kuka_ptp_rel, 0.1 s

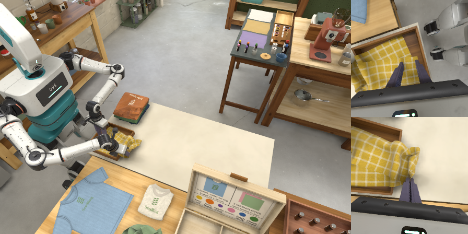R joints 76 25 -87 74 -93 64 -44, 572 -52 843, 13 34 -93, 99 0 14, 2. L joints 79 19 -94 109 -102 84 -9, 356 10 845, -1 -5 -100, -99 16 0, 40. Torso joints 362. Base. Camera 1103 -588 2018, -24 60 -76, 93 37 0

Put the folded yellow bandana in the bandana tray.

R: GRIP(3.1)
L: PTP_REL {A1 -0.33, A2 -0.34, A3 -0.32, A4 -0.09, A5 -0.46, A6 -0.24, A7 0.34}
